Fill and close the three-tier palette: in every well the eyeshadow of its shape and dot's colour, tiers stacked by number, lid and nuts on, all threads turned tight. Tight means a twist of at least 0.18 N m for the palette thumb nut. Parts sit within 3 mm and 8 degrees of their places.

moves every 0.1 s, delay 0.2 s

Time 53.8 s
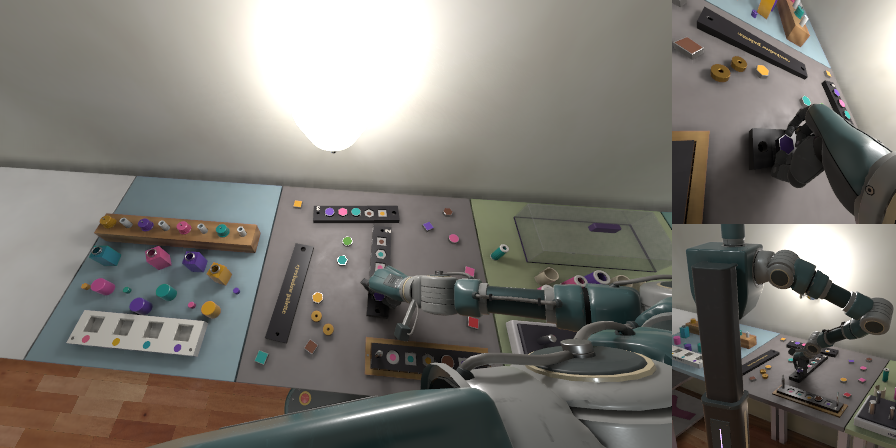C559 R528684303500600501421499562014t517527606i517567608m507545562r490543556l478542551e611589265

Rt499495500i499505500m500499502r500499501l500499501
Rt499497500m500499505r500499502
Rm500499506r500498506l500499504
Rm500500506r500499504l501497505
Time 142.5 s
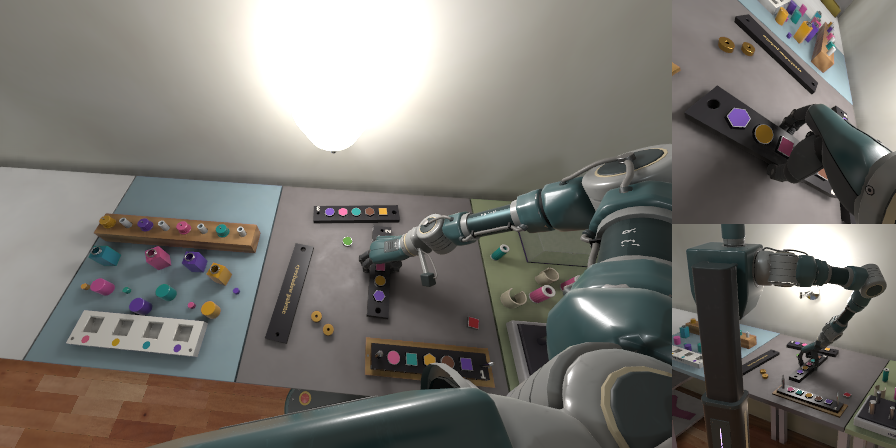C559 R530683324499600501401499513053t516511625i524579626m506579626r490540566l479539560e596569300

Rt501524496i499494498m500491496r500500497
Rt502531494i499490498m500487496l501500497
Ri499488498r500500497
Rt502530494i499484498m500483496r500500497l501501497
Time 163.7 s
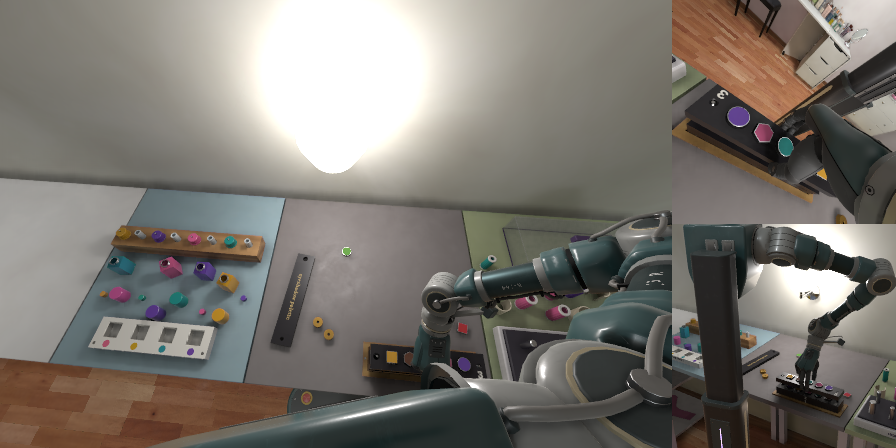C559 R555687265499600500491500400050t515514624i523579625m507579625r490543556l478542551e606579284

R499505499
R499505499
R499505499
R499505499
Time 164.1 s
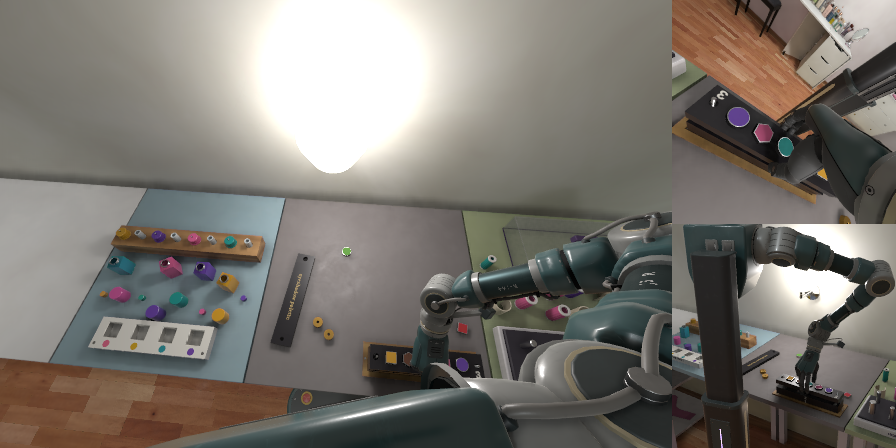C559 R555689265499600500492500400050t515514624i523579625m507579625r490543556l478542551e605580284

R499505499
R499505499
R499504499
R499503499
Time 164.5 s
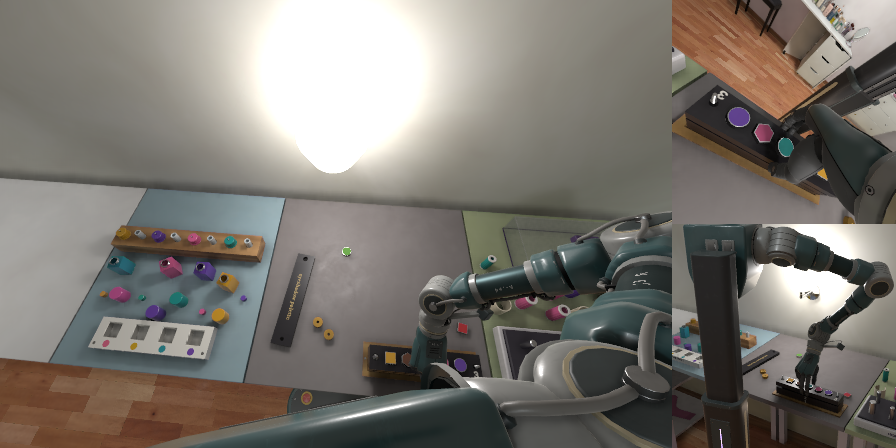C559 R555692265499600500492500400050t515514624i523579625m507579625r490543556l478542551e604582285

hold
hold
hold
hold
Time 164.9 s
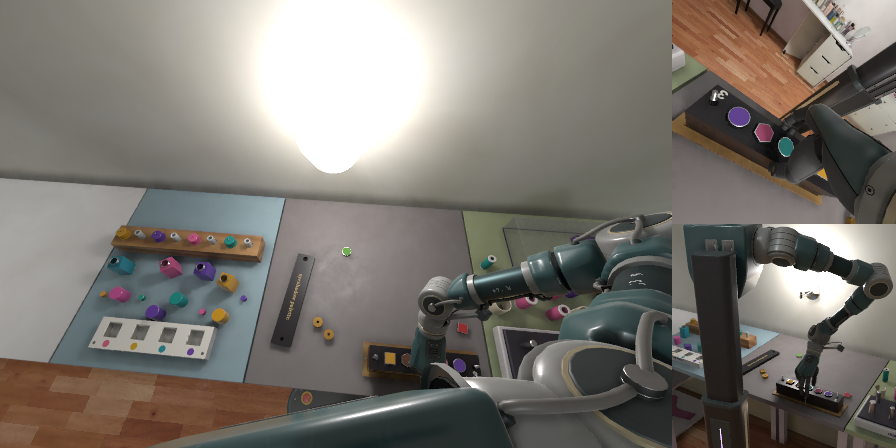C559 R554693265499600500492500400050t515514624i523579625m507579625r490543556l478542551e604582285

hold
R499500499t501515498i500492499m500492498
R499500499500499500500t500499500i500499500m500499500
Ri500501500m500501500
Rt500499500i500502500m500502500
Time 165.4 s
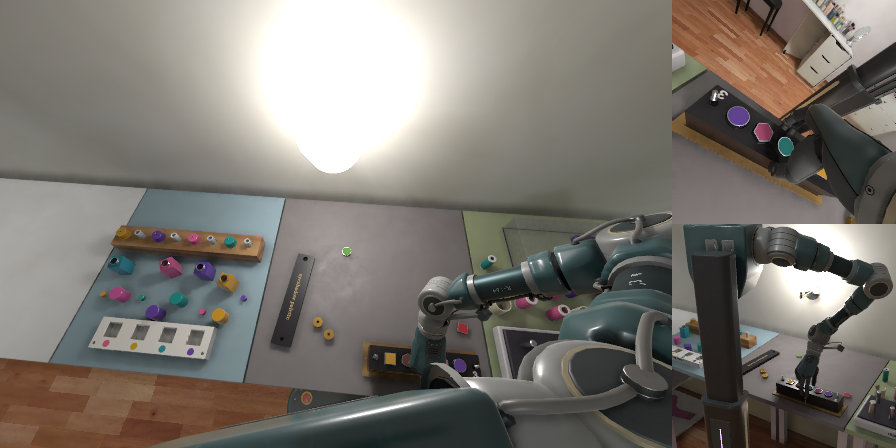C559 R554693265499600501492500400051t516513624i524579625m507579625r490543556l478542551e604582285

Rt500499500i500502500m500502500
R500499499t500498500i500503500m500503500
R500493499t500492500i500508500m500508500r500498504l501498502
R500486500500501500500i500508500m500508500l501498503
R500477508500505500500t499495500i500505500r500498507l501498506
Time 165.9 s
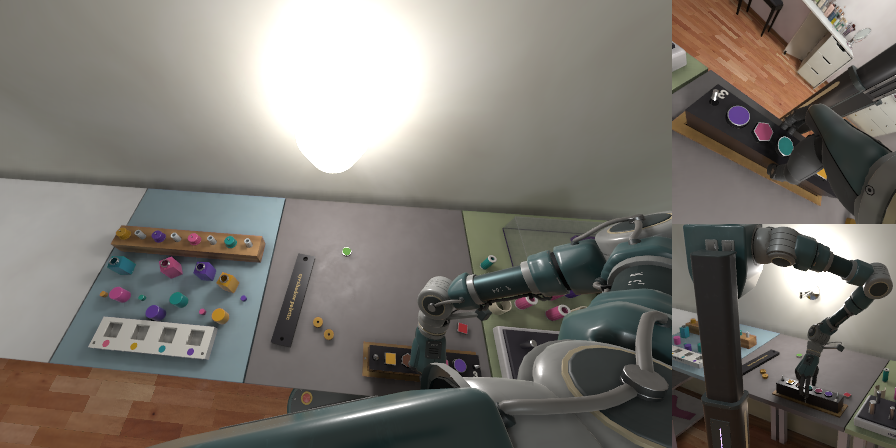C559 R555692265499600500492500400060t516509624i524584626m507584626r490543556l478541551e604582285

R499473518500509500500r500500504
R489480529501514501500r500500504
R476491535502519502500t500499500i500501500l500500502
R463497532503522503500r500500502l500500502e493503509
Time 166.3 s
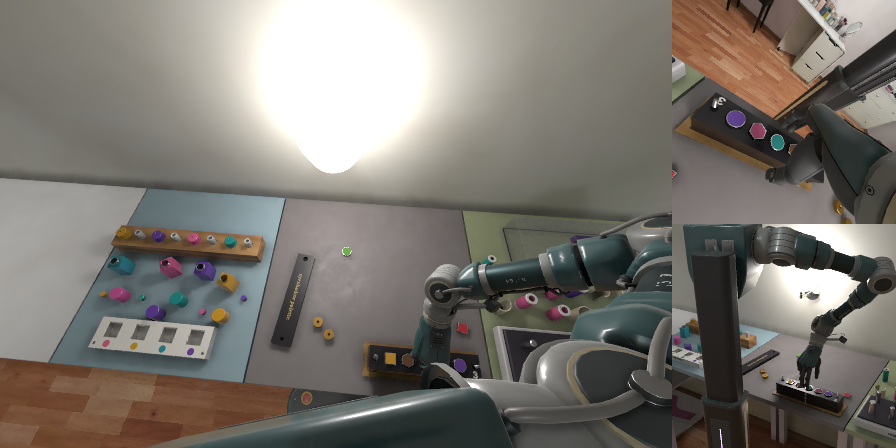C559 R553683272498600501481501402071t515504624i524589626m507590626r490541563l479539557e608576283

R455498525504524506500e493504508
R451496519506525509500r500499502
R451495516508525512500l500500501
R451494515509524516500
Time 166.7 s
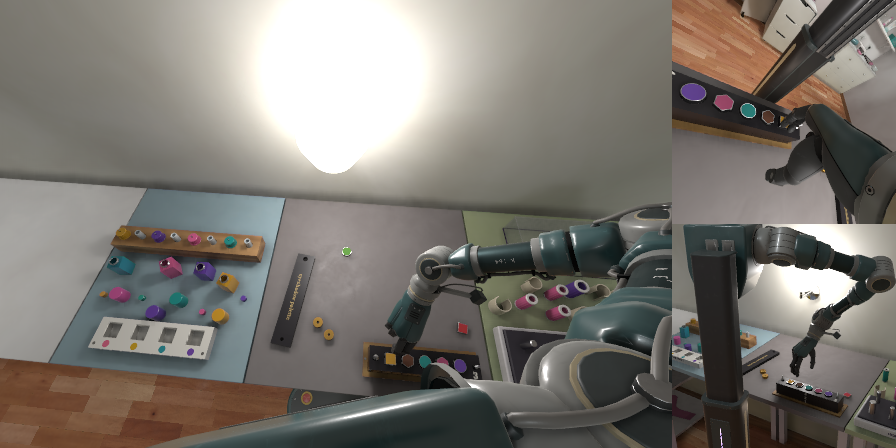C559 R537681283492599508450502414072t515503624i524590626m507590626r490541565l479539559e606577285

R450493515509524518500
R450493515508524519500
R449494515507524519500
R449496516503523517500
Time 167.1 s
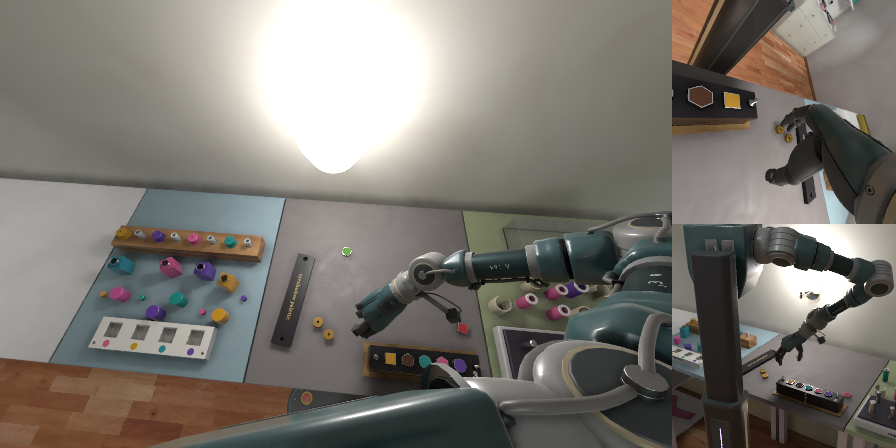C559 R516678291474594524424496436072t515503624i524590626m507590626r490540566l478539560e605582284

R450497516499522514500
R455498514495519508500
R462500512493516503500e463493546
R467500513492514500500e462489544
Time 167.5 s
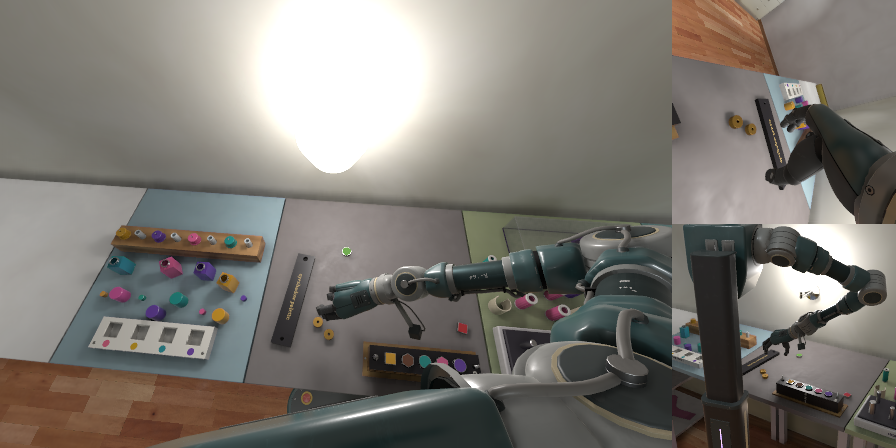C559 R496677299466588532410479462072t515503624i524590626m507590626r490540566l478539560e597589289

R464504511487515496500
R458506514483518492500
R455513518481520488500
R456523519480521485500
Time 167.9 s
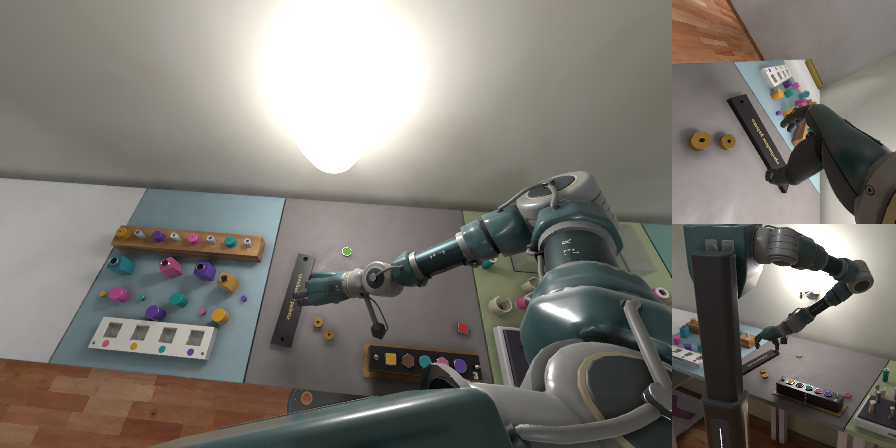C559 R482679304476595522403479487072t515503624i524590626m507590626r490540566l478539560e575583309

R464528515483519486500
R479527508489515490500
R493522501494510494500
R500514498498506498500
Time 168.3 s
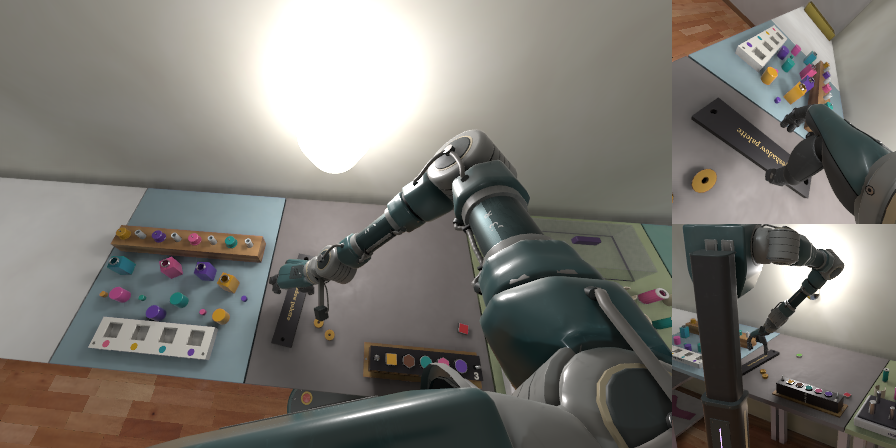C559 R470689309497600502401497516072t515503624i524590626m507590626r490540566l478539560e547580318

R500506498
hold
R498500499
hold
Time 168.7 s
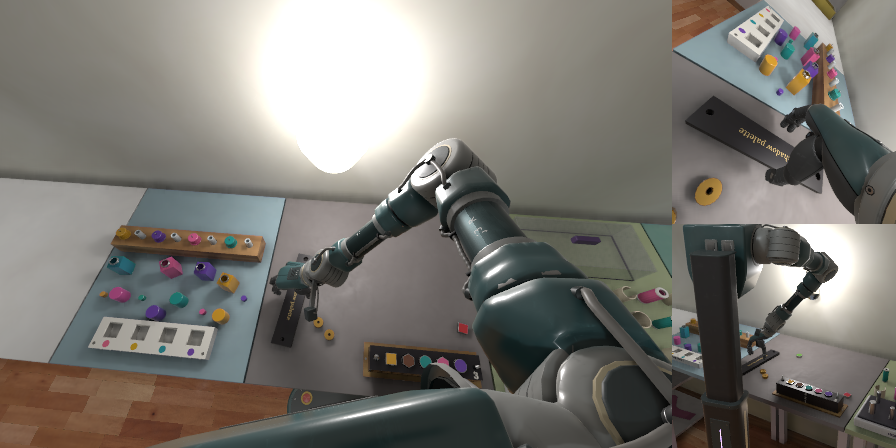C559 R469693309499600500402499521072t515503624i524590626m507590626r490540566l478539560e545583317

hold
hold
R500503498
R499507497
R499513497
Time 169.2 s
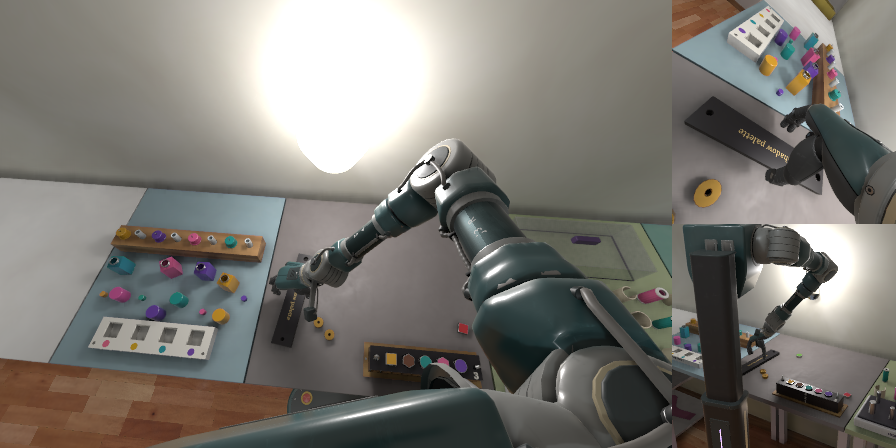C559 R469693309499600501402499521072t515503624i524590626m507590626r490540566l478539560e545584317

R498516498t500502500i500498500m499497500
R499515497t500508500i500493500m499492500
R499510498t500512500i500489500m500488500
R500505499t500511500i500489500m500488500
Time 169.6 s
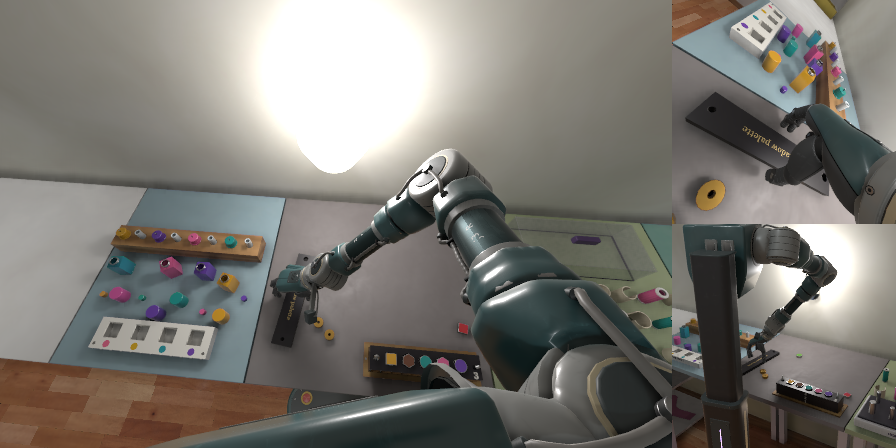C559 R469699308499600500402499521070t515504624i524589626m506588626r490540566l478539560e545589315

Rt500511500i500489500m500488500
Rt500499500i500499500m500499500
Rt501511499i499497499m500496498r500500499l501500499
Rt501524496i499493498m500491496r500500497l501500497
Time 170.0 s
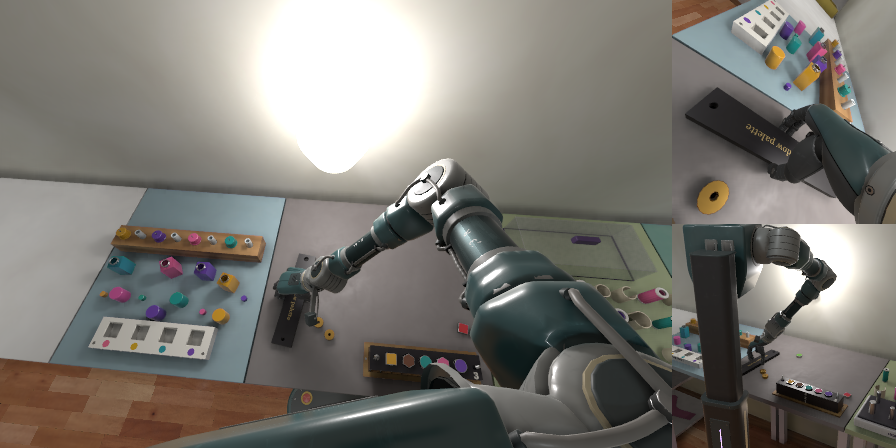C559 R469701308499600501402499521052t515511625i524579626m506579626r490540566l478539560e545591314

Rt502531494i499488498m500487496
Rt502529494i499487498r500500497
Rt502530494i499484498m499484496r500500497l500500498
Rl500500498
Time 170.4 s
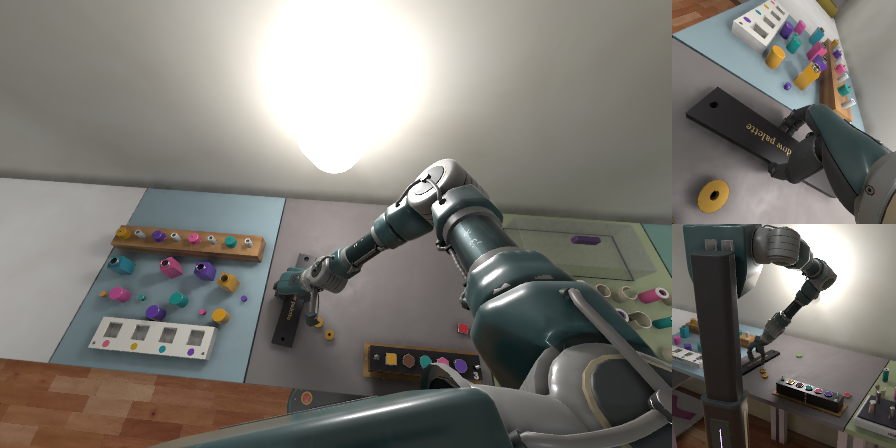C559 R469701308499600501402499521050t515513624i524579625m507579625r490540563l479539557e545591314

Ri499485498r500500497l501501498
R499499499r500500497l501501498
R499495499
R499488499r499501497l500500498
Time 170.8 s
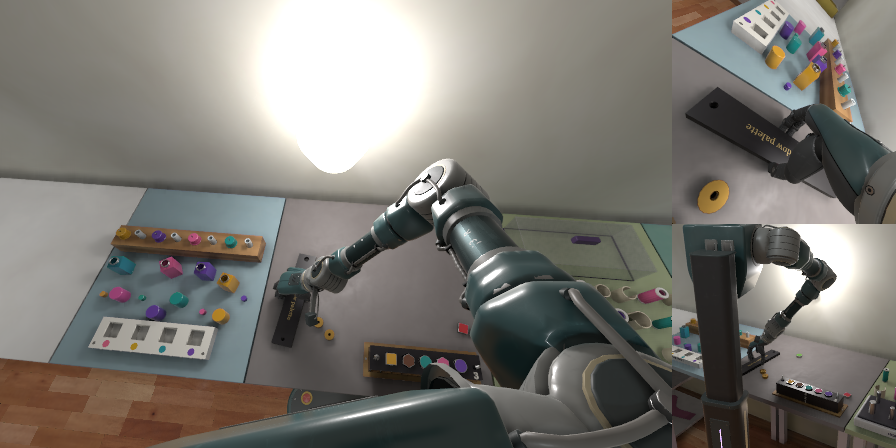C559 R469701308499600500402499521050t515513624i524578625m506578625r491540560l479540555e545590314

R499478500
R500468500
R500457500500500501500t502531493r500501499l500501499
R503451500500500503500
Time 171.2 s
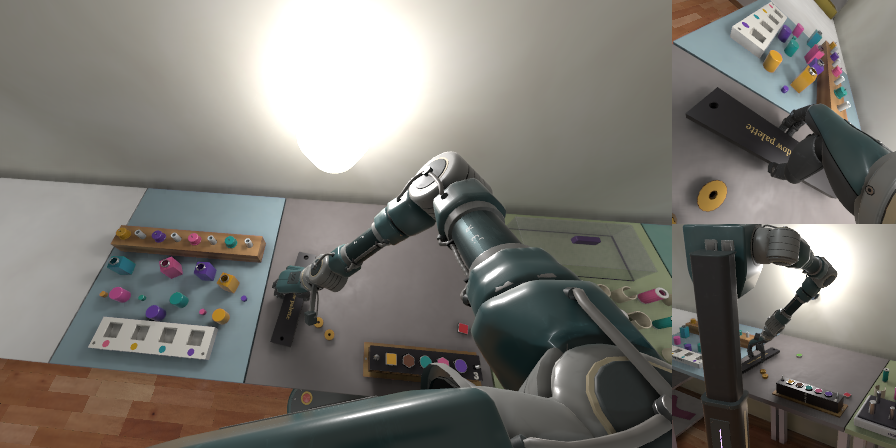C559 R469695308499600501402499521050t515513625i524578625m506578625r490541557l479540552e545584317

R514454500500500504500
R528463501500500505500r500501499l500501499
R540476501499500507500
R547486502499500508500
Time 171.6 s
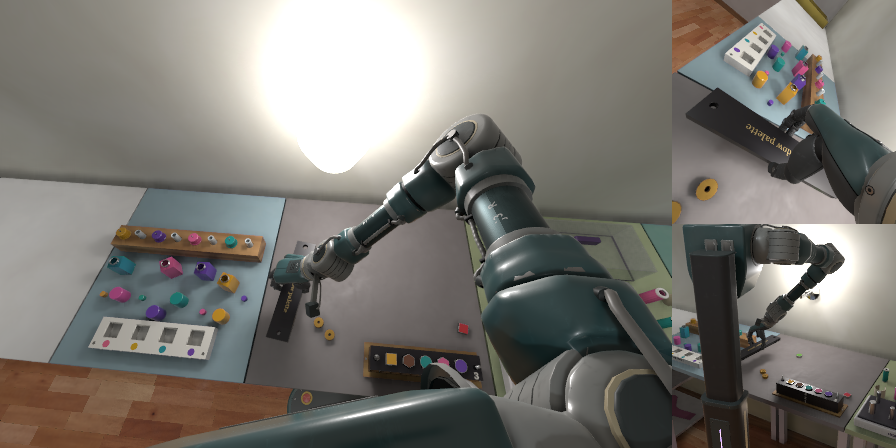C559 R471678308495600501402495521050t515513624i524578625m506578625r490541557l479541552e553573320

R551491501500498508500
R551491502501494508500
R550492502502488507500
R550494502503483505500
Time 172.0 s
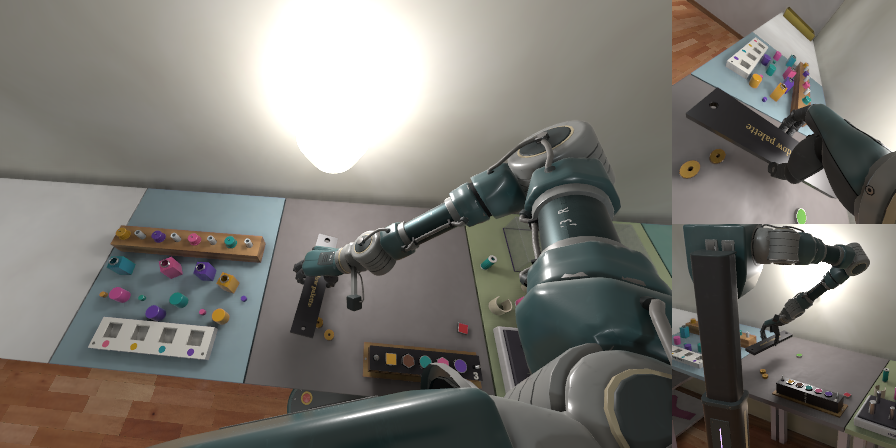C559 R491670310483599501403483519050t515513624i524578625m506578625r490542556l478542551e586572306

R550496502504477504500e536500465
R550497502505473502500e526498473
R549500497506471500500
R545501490506471499500
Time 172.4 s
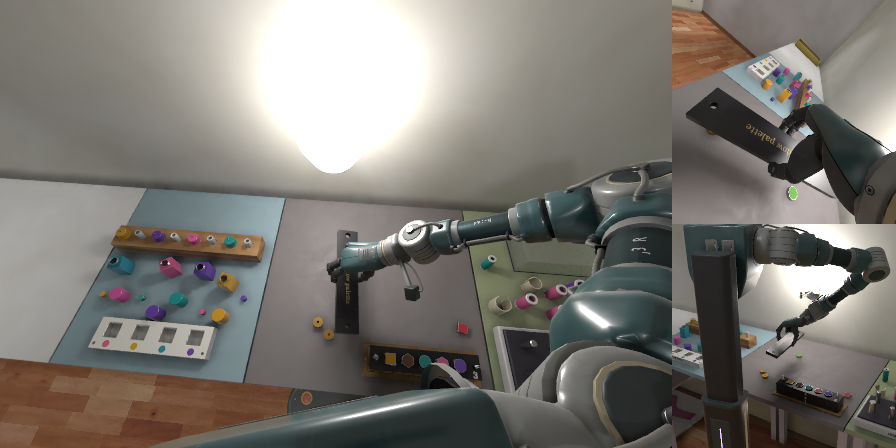C559 R512668312476597501403476491050t515513624i524578625m506578625r490542556l478542551e602572292

R537503476506470497500t501530493r499501500
R529505463506470495500
R524507455506470494500
R523507454505470493500e503498496
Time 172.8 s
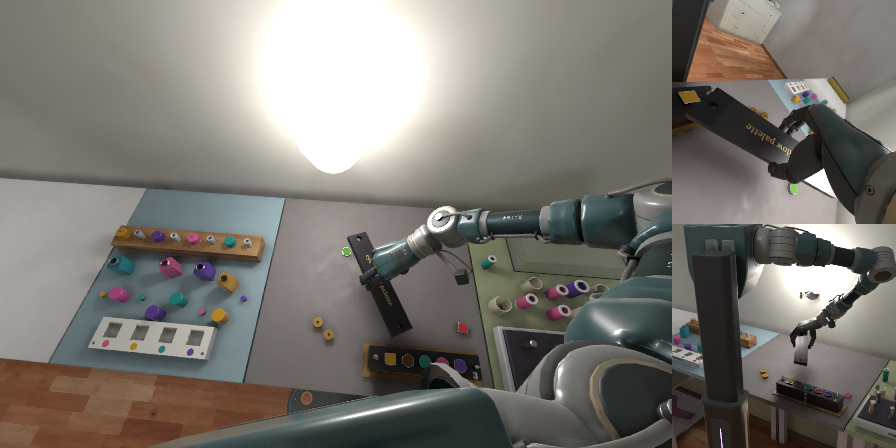C559 R530669306478598500415481451050t515513624i524578625m506578625r490542556l478542551e606568288

R523508455504470492500e504502494
R523508455503470491500e503505494
R523508455502470492500e503508493
R522507455501471493500e502508494
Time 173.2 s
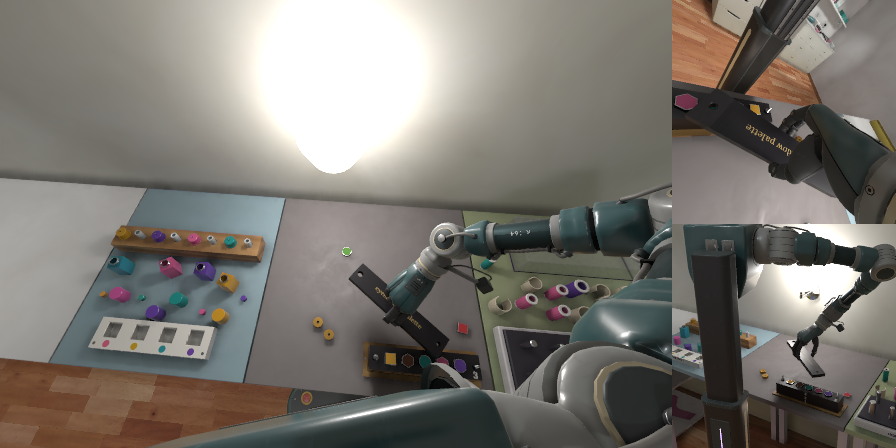C559 R540672288488599501442494419050t515513624i524578625m506578625r490543556l478542551e608568286

R521506457501473494500e504507492
R519504462501476496500e503507492
R515505471500482498500
R510506480500489499500
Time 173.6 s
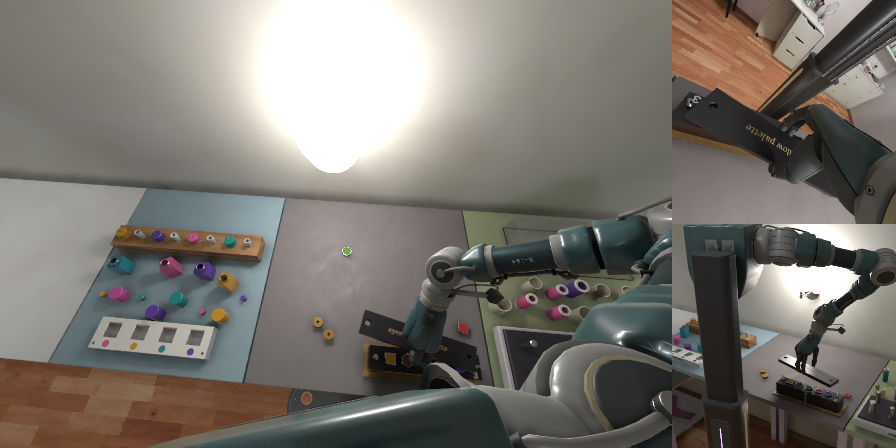C559 R550676271497600501477500403050t515513624i524578625m506578625r490543556l478542551e609571283

R504506489500495499500e501506495
R501504495e501507494
R499502498
R499501500500500500500
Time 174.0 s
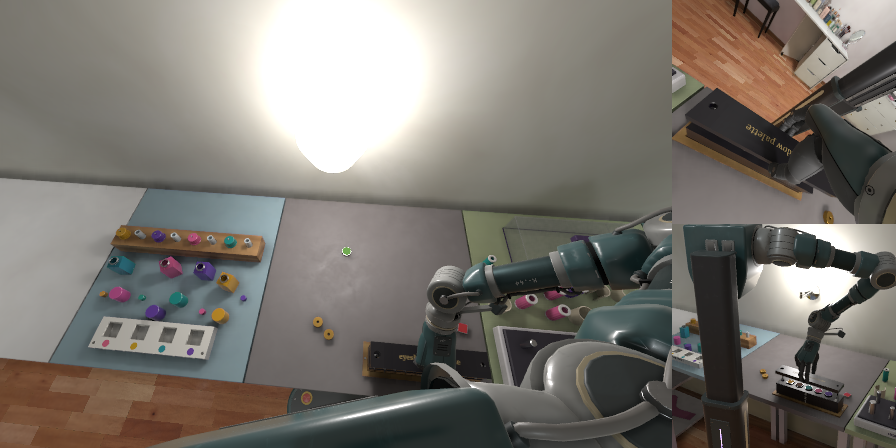C559 R554678264499600501492501400050t515513624i524578625m506578625r490543556l478542551e609574282

hold
R499499499
hold
hold
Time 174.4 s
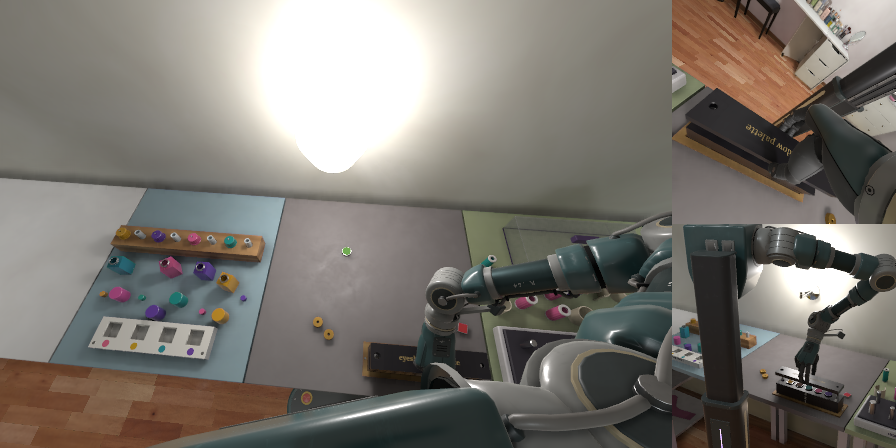C559 R554678264499600500492500400050t515513624i524578625m506578625r490543556l478542551e609574282

hold
R500501499
R501502500
R501504500500501500500
R500505500
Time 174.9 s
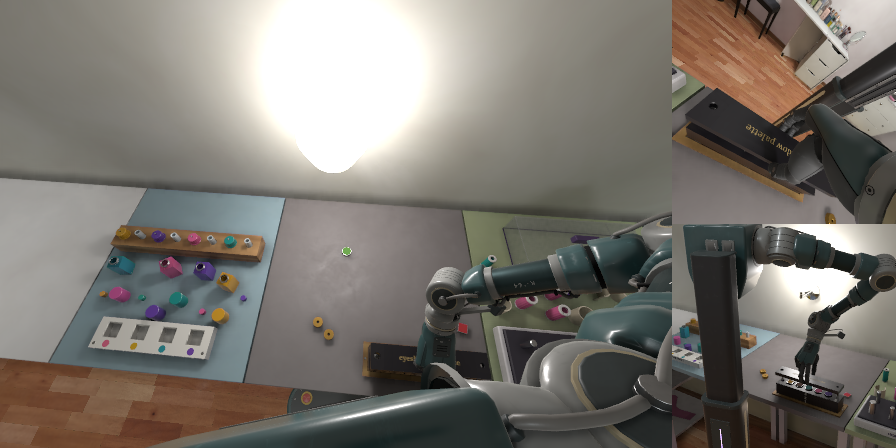C559 R555679264499600500492500400050t515513624i524578625m506578625r490543556l478542551e609574282

R499505499
R499505499
R499505499
R499506499
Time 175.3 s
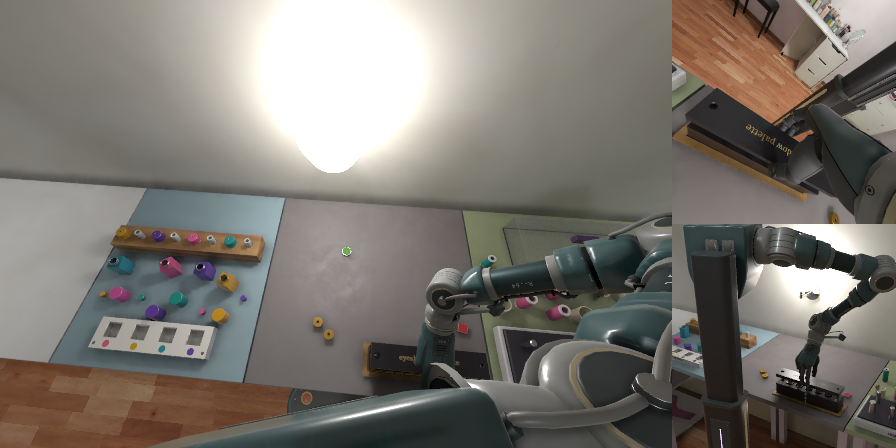C559 R555681264499600500491500400050t515513624i524578625m506578625r490543556l478542551e609575282

R499506499
R499505499
R499505499
R499505498
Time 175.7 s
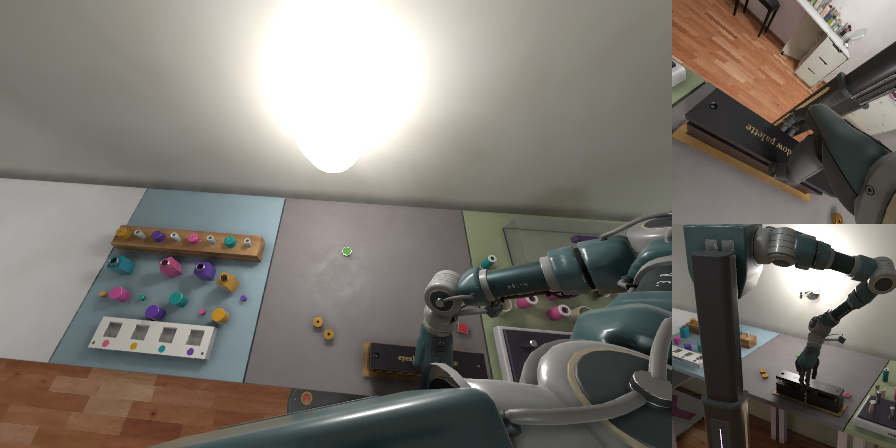C559 R555684264499600500491500400050t515513624i524578625m506578625r490543556l478542551e608577283

R499505498
R500505499
R500506499
R499506499
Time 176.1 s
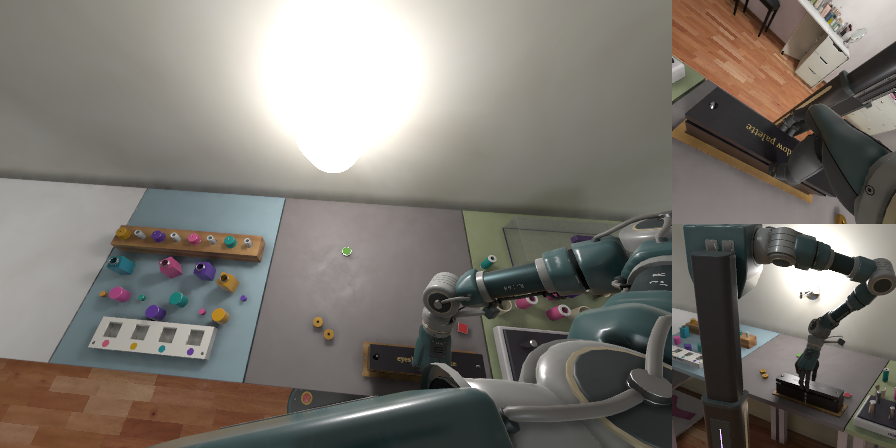C559 R555686264499600500491500400050t515513624i524578625m506578625r490543556l478542551e607578283

R499504499
hold
hold
hold
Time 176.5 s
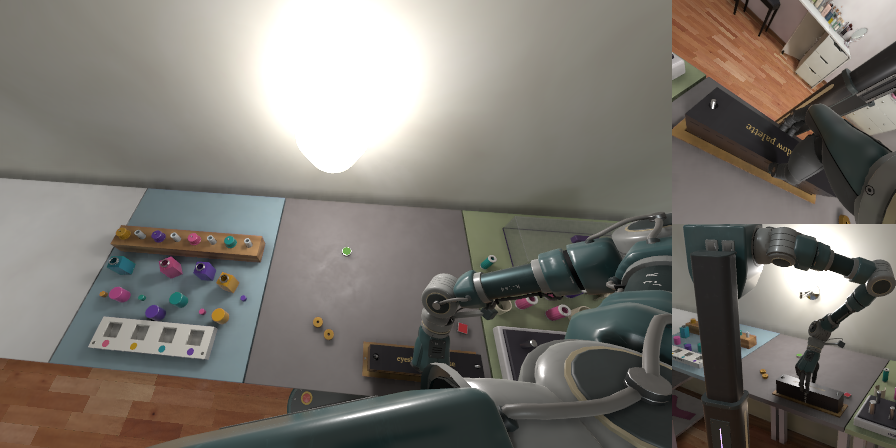C559 R555688264499600500491500400050t515513624i523578625m506578625r490543556l478542551e606579284

Rt503530493i498485497
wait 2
Rt501516498i500493499m500492498
R499500499500499500500t500500501i501500500m500500501
Rt500499500i500501500m500501500
Rt500499500i500502500m500502500
Rt500499499i500502500m500502499
R499499499t500498500i500503500m500503500
R499493499t500493500i500508500m500508500r500500503l500499503
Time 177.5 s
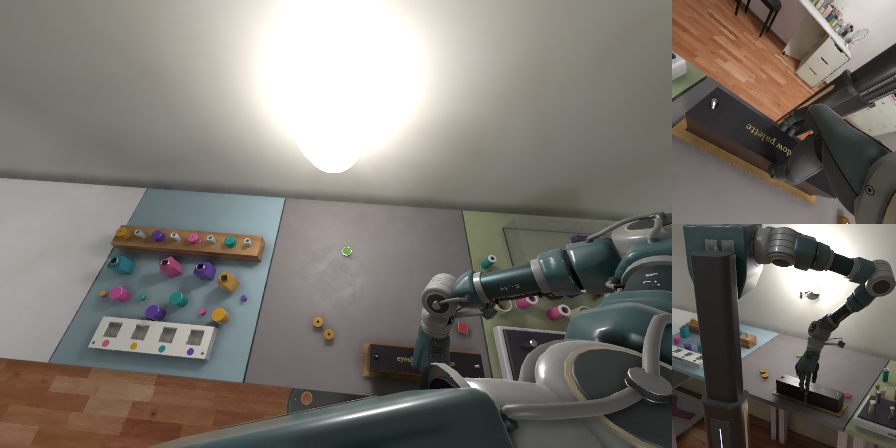C559 R555688264499600500492500400055t515510624i523580625m506580625r490543556l478542551e606579284

R497485499t500493500i500508500m500508500r500499504
R486477503500501500500t500495500r501497505l501498506
R473473507500502500500t500505500i500496500m500496500r500498508l501498507
R458481512500504500500t500512500i500489500m500489500r500499506
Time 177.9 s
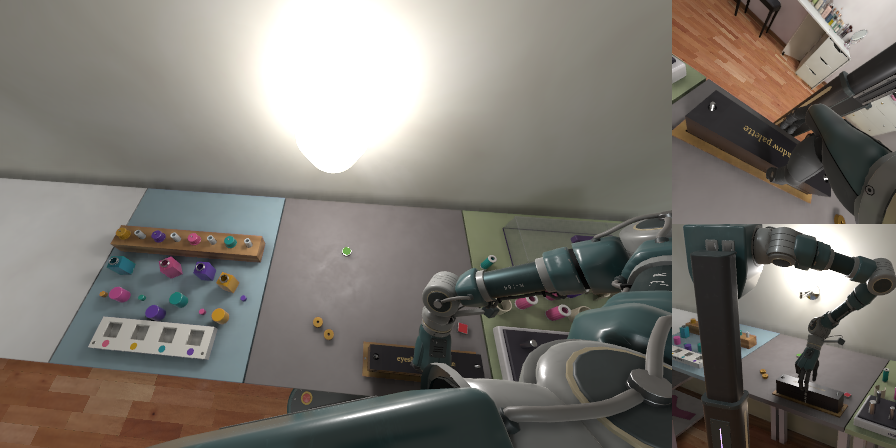C559 R553683265499600500491500400070t515504624i524589625m506589625r490541560l478541554e607577283

R448492514500505499500t500513500i500488500m500488500e474513527
R443500515500505499500t500501500i500499500m500499500e466518531
R443502516500505500500t501508499i500497499m500497499r500500499l500500499e465518528
R444503516500505501500t501500500i500498500m500498500r500500501l501500500e464518524
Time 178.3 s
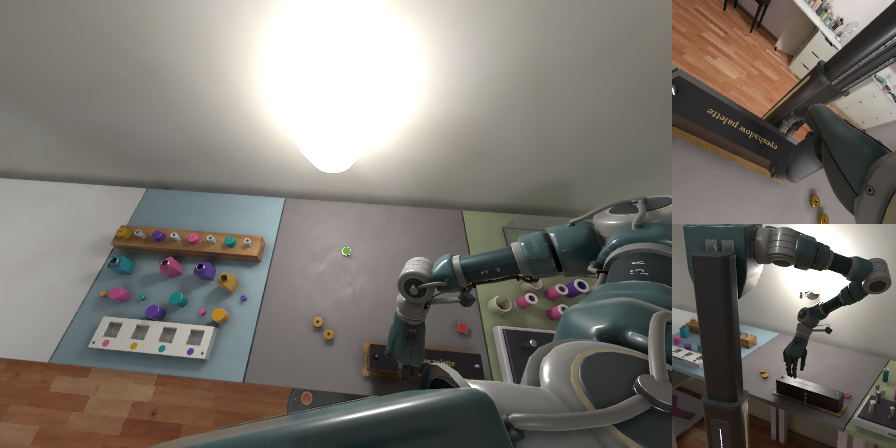C559 R534678270499600500485500401048t515515624i524578625m506578625r490540566l479539560e598582293

R445503515501506500500t500504500i500495500m500495500e462517522
R444504515501506500500t500503500i500499500m500499500r500500501e460517520
R445507515501505500500t501515498i499494500m500494499r500500498l500500498e459517517
R450517513500505501500t499500500i500500501m501500500r500500499l500500499e460520511
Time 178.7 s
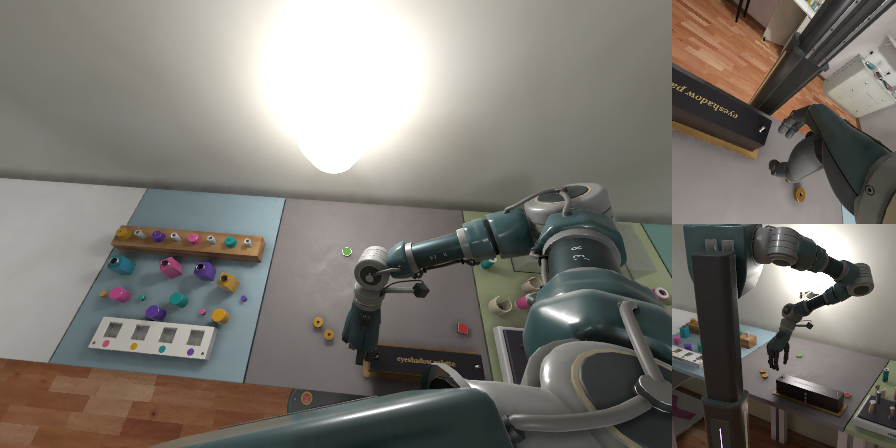C559 R511679277500600500477500403043t515518624i524576625m506576625r490540566l479539560e581589303

R459527510500505501500t500508499i500494500m500494499r500500499l500500499
R475531506500504500500t499494501i501501500m500501501r500500501l500500501
R490528502501503500500
R499520499
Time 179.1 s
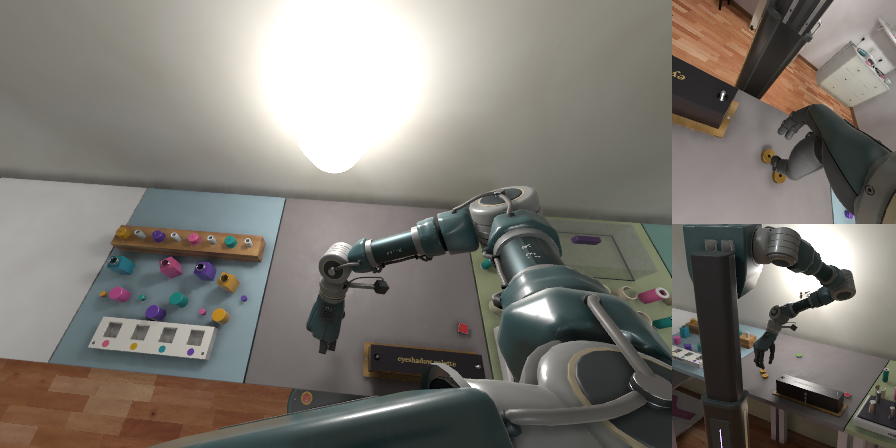C559 R496687282499600500471499404033t515524624i523572626m506572624r490540565l479539559e569595305

R500511498
hold
hold
hold
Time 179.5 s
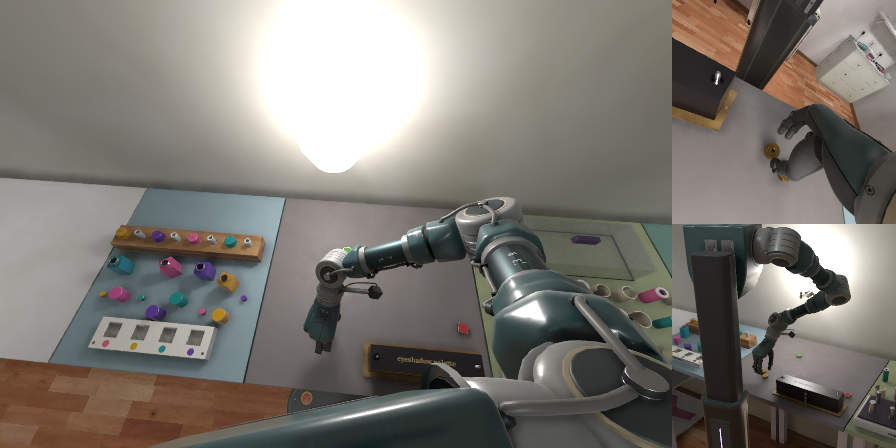C559 R494694282499600500470500405039t515520624i524574625m506574625r490540566l479539560e565601304

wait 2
R500503500
R501507500500501500500
R500512499
R500514499t500503500i500497500m500497500
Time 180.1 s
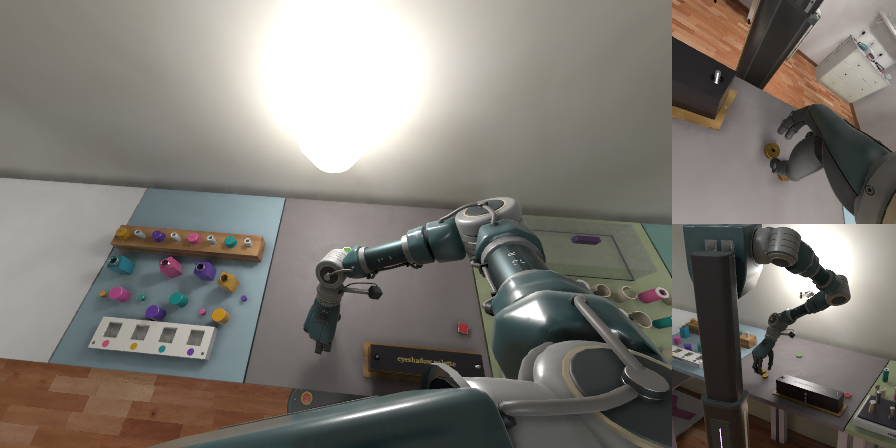C559 R495695282499600500470500405039t515520624i524574625m506574625r490540566l479539560e565601303

R499513499t500509500i500491500m500491500
R499509499t500503500i500496500m500497500
R499505499t501506499i499498499m500497499r500500499l500500499
Rt501511498i499496499m500495498r500500497l501500497
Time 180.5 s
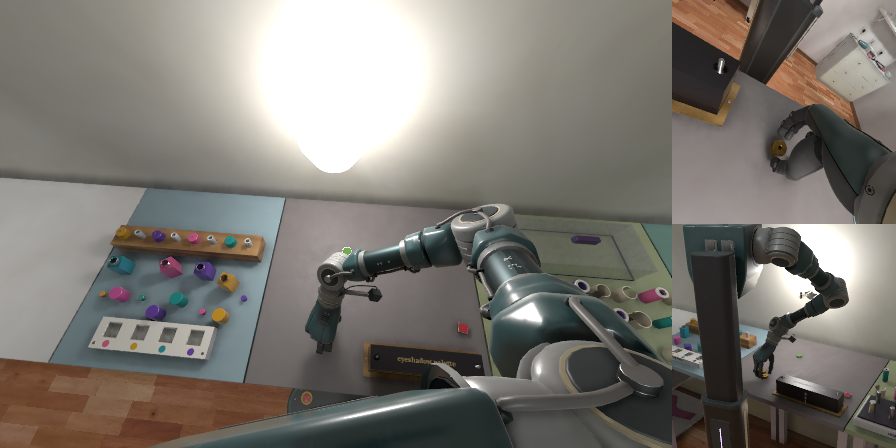C559 R495700282499600500469500405029t515524624i524569626m506569626r490540566l479539560e563604302

Rt501515497i499493499m500492498
Rt500498501i500500501m500499501r500500501l500500501
Rt500499500i500501500m500500501l500500502
Rt500505499i500498499m500497499r500501500l500501500
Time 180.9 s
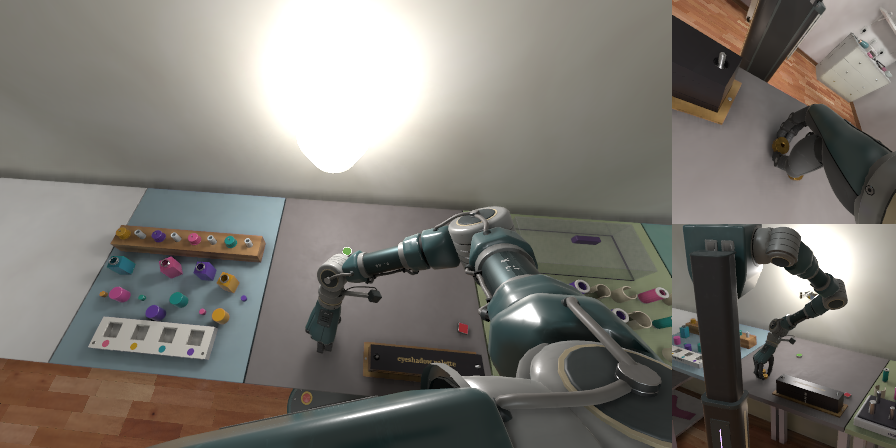C559 R495701282499600500469500405021t515530624i523566625m506566625r490540563l479539557e563604302

Rt501513496i500495498m500495497r500500497l501500497
Rt501512497r500500497l501500497
R499498499t501512497i499494499m500493498r500500497l501500498
R499494499r500500497l501500498
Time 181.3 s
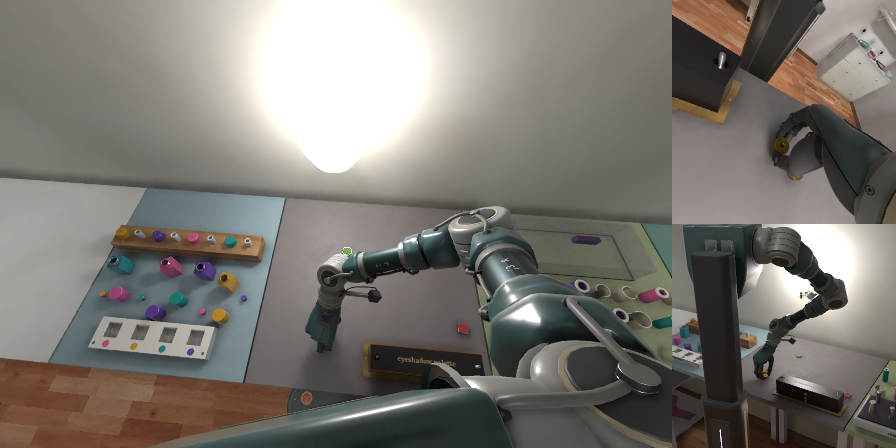C559 R495701282499600500469500405021t515530624i524566625m506566625r490541564l479540558e563604302

R500487499500498500500l500500498
R500476499500492500500r500500497l500500498
R500465499500485500500l500500498
R504457497500478500500
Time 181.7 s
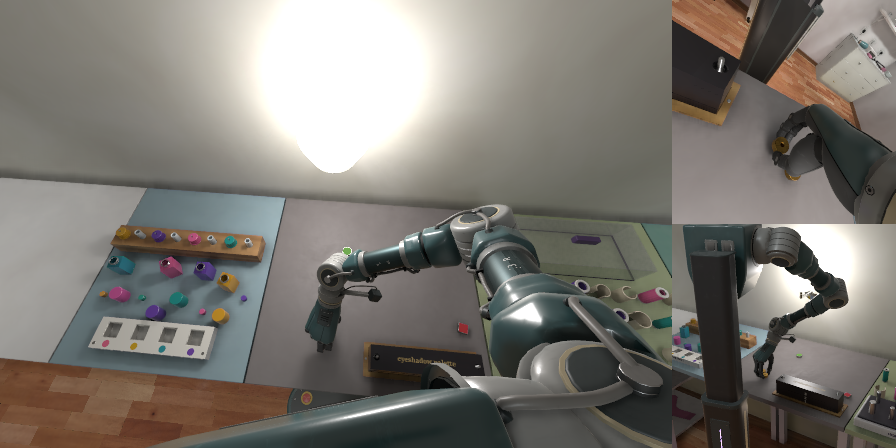C559 R495698282499600500470500405020t516530624i523566625m507565625r490540560l479539555e564603302

R511455494500473500500r500501498l500501498
R522461488500471499500
R533470482500471499500
R540482477500471499500m499494498r499501499l500501499
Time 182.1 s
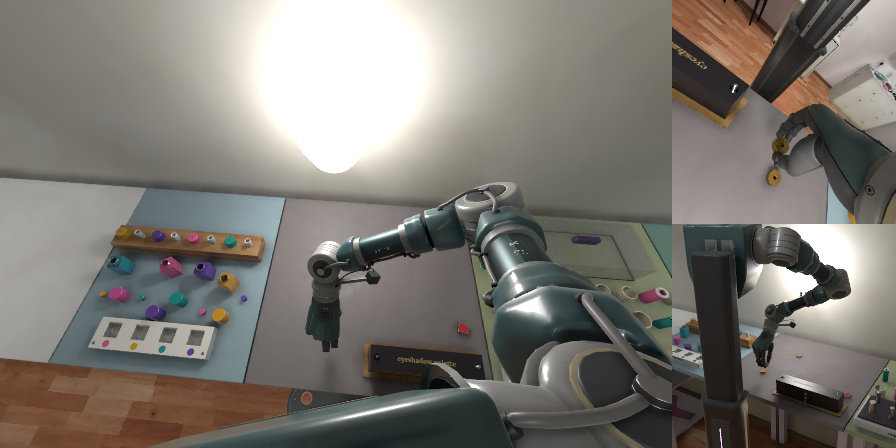C559 R498680281498600500503500400020t516530624i523566625m507565625r490541558l479540552e564592309

R543491477500471500500
R542499477500472499500e507492501
R538505479500472499500r500502499
R525510485500475499500
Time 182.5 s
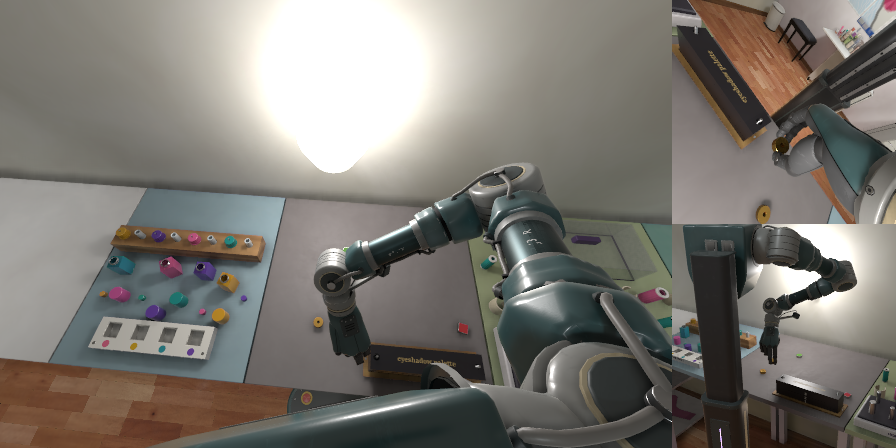C559 R515674272498600501543501410020t516530624i523566625m506565625r490542556l478541551e569587310

R512514492500480499500
R503512497500488499500
R500507499
hold
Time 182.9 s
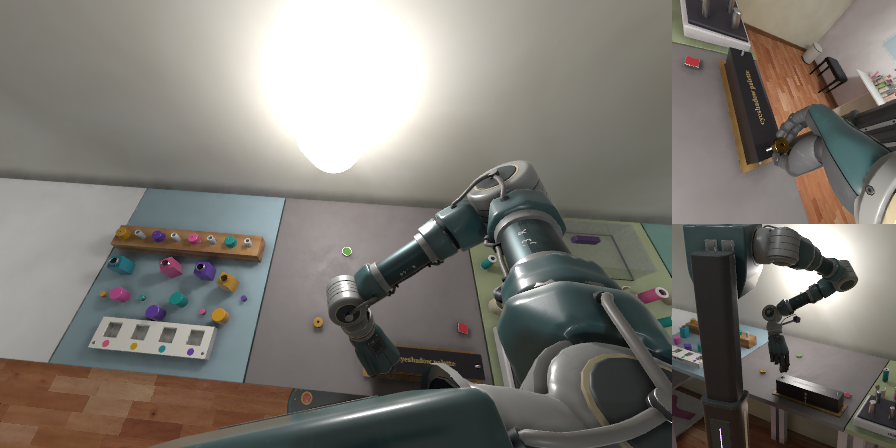C559 R524678267499600501570501428020t516530624i523566625m506565625r490543556l478541551e565589311

R499501498500500500500
R499500498
hold
hold
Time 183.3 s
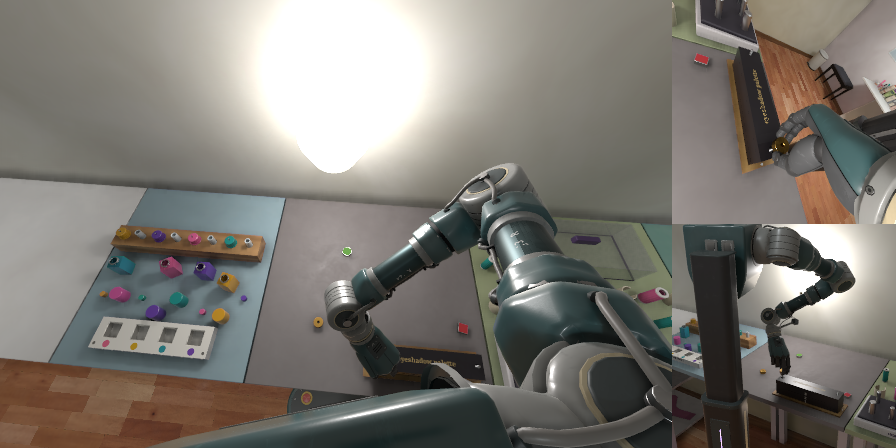C559 R524680267499600500571501430020t516530624i523566625m506565625r490543556l478541551e565589311

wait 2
R499501499
R499502499
R499503499t500511497i499494498m501495498
R499503499
R499504499
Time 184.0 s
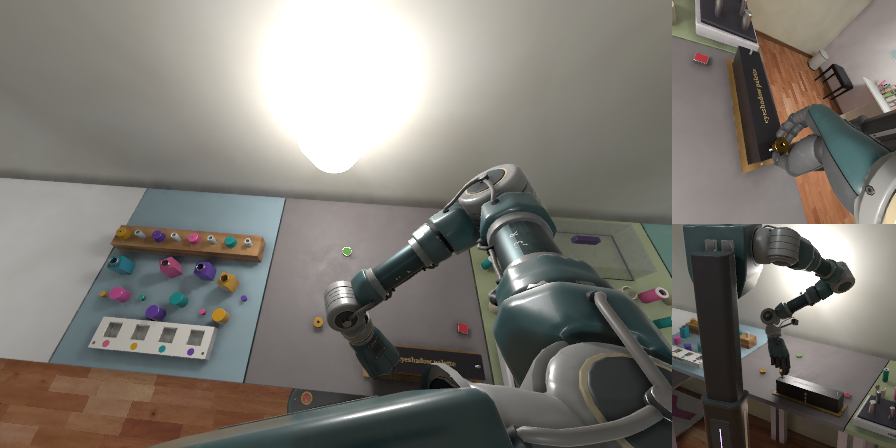C559 R524680267499600500571501430020t516530624i523566625m506565625r490543556l478541551e564590311

R499504499
R499504499
R499503499
R500503499
